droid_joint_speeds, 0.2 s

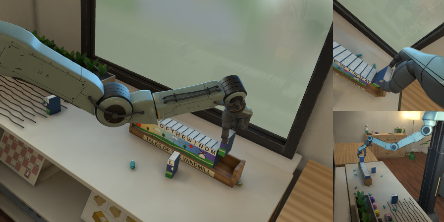R joints 42 51 54 24 -75 -44, 705 -448 948, 1 -5 -100, 100 1 1, 33, tips 20 21 149, 19 93 150, 8 54 76, -13 52 68. Torso joints 642. Base. Camera -246 -746 1591, 73 44 -52, 57 -81 12

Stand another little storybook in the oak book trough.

[0.00, -0.07, -0.31, 0.07, 0.36, -0.18, 0.84, 0.000, 0.000, 0.000, 0.000, 0.000, 0.000, 0.000, 0.000, 0.000, 0.000, 0.000, 0.000, 0.000, 0.000, 0.000, 0.00]
